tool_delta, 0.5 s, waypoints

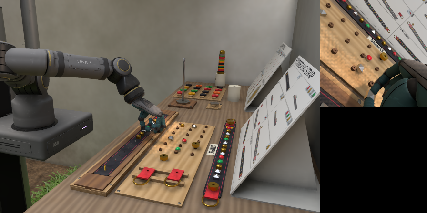R -19 327 813, 1 100 0, 92 -1 -40, 4, tips 15 26 90, 15 48 92, 6 37 54. Base. Camera 1140, 0 28 96, 100 -1 0

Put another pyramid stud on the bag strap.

R452464506500500490496t500506498i501493497m500501499 B500500500
